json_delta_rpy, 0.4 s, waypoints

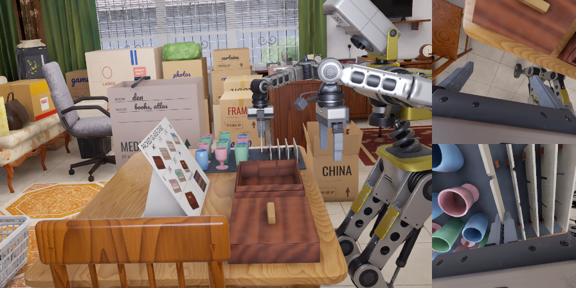R 416 -349 875, 0 0 -100, -98 18 0, 3. L 377 459 1012, 0 0 -100, -3 -100 0, 110. Base. Camera 763 1634 1354, -7 -97 -25, -99 9 -6

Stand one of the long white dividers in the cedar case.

{"right": {"position": {"x": 16.9, "y": 74.5, "z": 35.9}, "rotation": {"roll": 0.3, "pitch": -0.1, "yaw": 0.6}, "grip": 0.00}, "left": {"position": {"x": 0.1, "y": 0.1, "z": -0.1}}, "base": {"forward": -0.1, "left": 0.0, "turn_left": 0.0}}
